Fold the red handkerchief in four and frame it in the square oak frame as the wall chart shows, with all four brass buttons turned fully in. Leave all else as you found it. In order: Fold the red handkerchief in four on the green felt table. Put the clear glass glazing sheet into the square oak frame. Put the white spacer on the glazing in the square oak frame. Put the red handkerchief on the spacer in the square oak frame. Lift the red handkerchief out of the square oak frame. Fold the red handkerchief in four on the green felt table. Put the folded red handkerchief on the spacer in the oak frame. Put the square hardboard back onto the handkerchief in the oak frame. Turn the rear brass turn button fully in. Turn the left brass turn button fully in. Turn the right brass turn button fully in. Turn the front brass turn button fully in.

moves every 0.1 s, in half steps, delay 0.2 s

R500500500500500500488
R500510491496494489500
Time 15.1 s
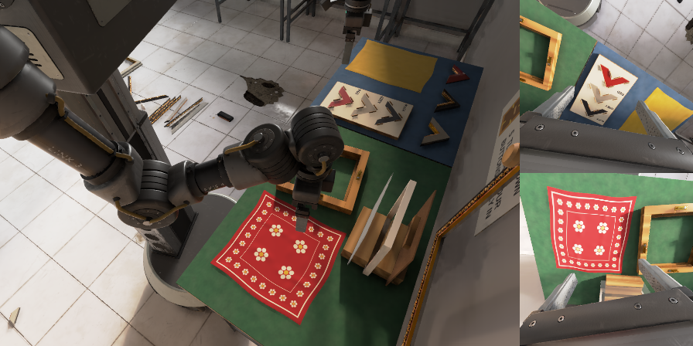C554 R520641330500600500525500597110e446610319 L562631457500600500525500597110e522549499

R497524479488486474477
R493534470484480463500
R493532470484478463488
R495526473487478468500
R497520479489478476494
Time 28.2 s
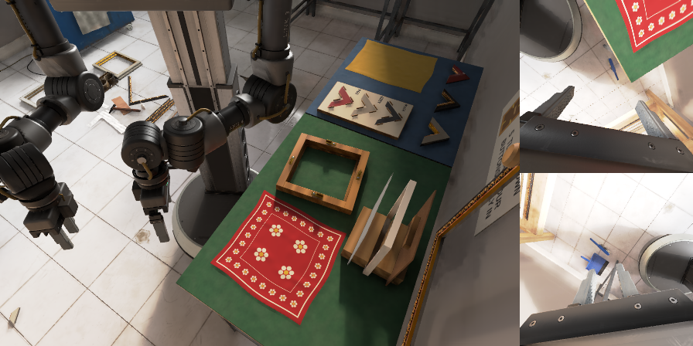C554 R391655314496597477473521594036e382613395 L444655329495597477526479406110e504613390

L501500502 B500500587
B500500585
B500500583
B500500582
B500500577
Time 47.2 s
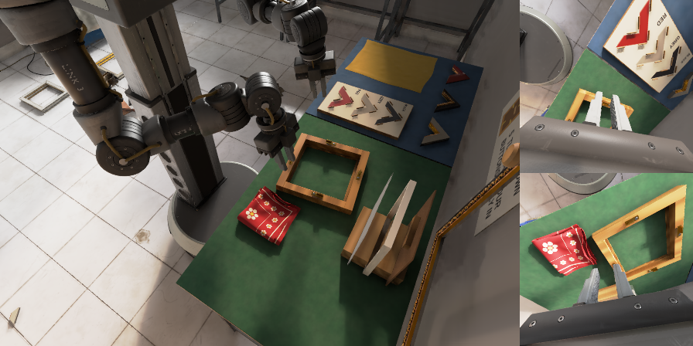C554 R514653373527596489557493582026e429612352 L539650437524597498597476491016e484611505

R500500500 B485499568
B487499559
B489499547
R501500497 B492499535
B495500521
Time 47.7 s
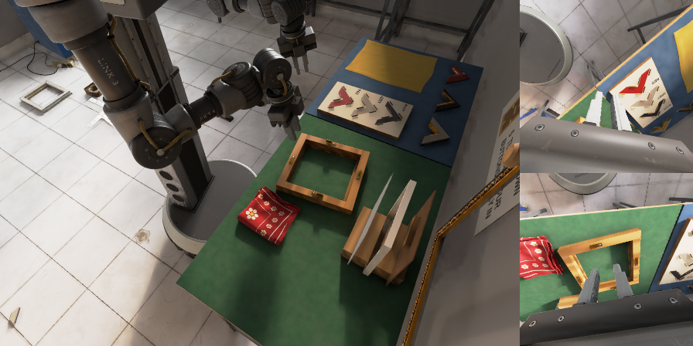C554 R519653397529596496535493593026e442612356 L527650466524597504596476515016e459611518

L501500497 B498500509
R501500497 L503500496
hold
hold
R498500501
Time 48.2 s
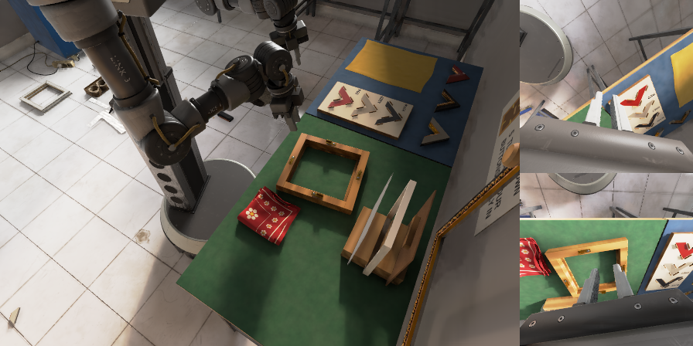C554 R520653402529596497530493595026e444612357 L524650471524597505595476520016e455611519

R498500501
hold
hold
R516488471504524500500
R530474443509546500500
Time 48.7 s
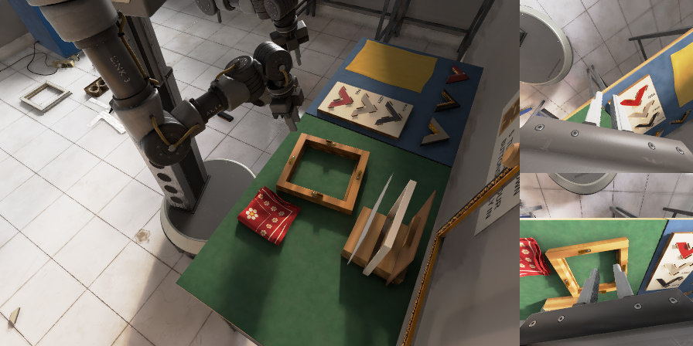C554 R520653402529596497530493595026e443612357 L524650471524597505595476520016e455611519

R539466426512560500500
R538470427511560503500
R539470429510560501500
R539468429510558501500
R539468429511558499500
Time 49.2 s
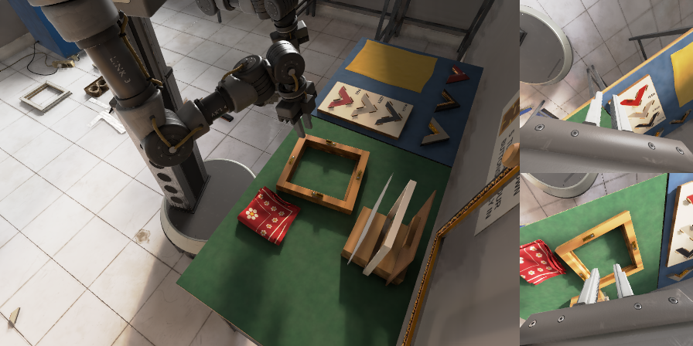C554 R528647388526596494567487573026e448611356 L524650471524597505595476520016e455611519

R539468426512560500500
R538468427510560501500
R540468428510560501500
R543470424510560501500
R544472421511560503500
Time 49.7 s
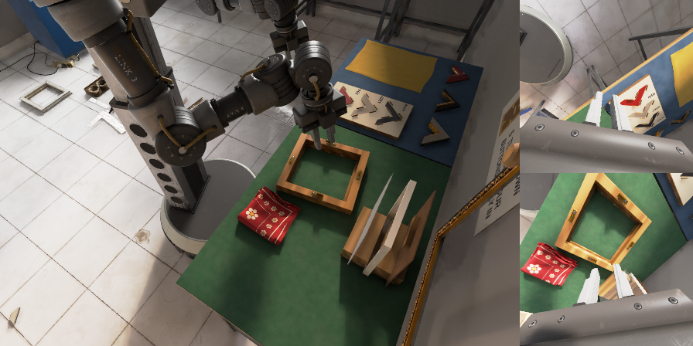C554 R537639369521597491594482529026e458608353 L524650471524597505595476520016e455611519

R547478422512558505500
R549484423511554508500
R553492426512550509500
R557496425511546512500
R562500421512544514500
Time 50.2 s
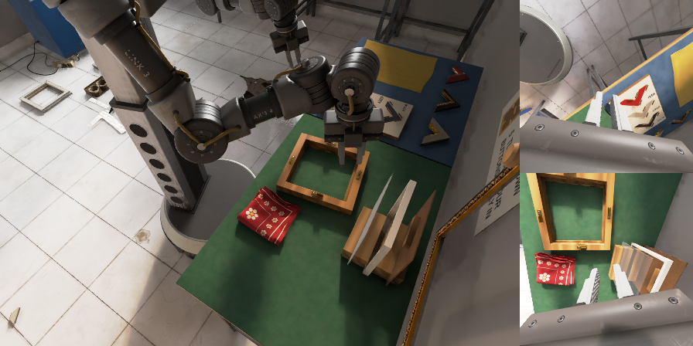C554 R549633350512599492596487477026e474600351 L524650471524597505595476520016e455611519

R561500424512540514500
R539502451509526509500
R515500482
R499500498500502500500
hold
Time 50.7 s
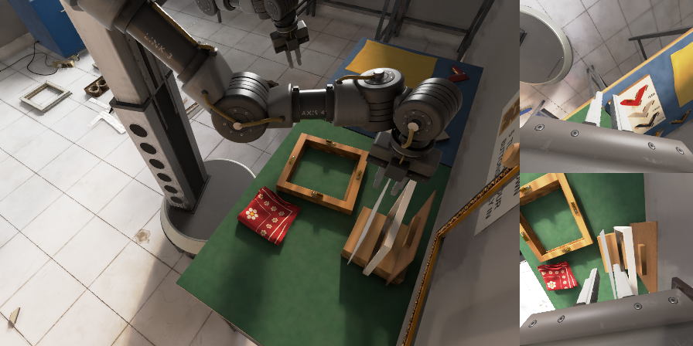C554 R562634334500600501585501447026e490588352 L525650471523597505595476520016e455611519

hold
R500514500
R500528500
R498534501
R498530501
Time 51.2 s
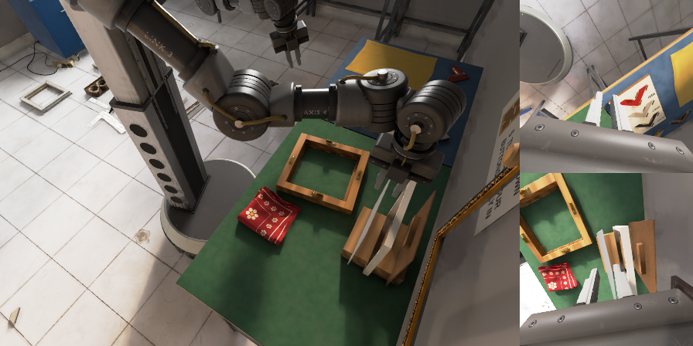C554 R562635334500600501585500447026e490589353 L524650471524597505595476520016e455611519

R498520501
hold
hold
R500500500498500501474
hold
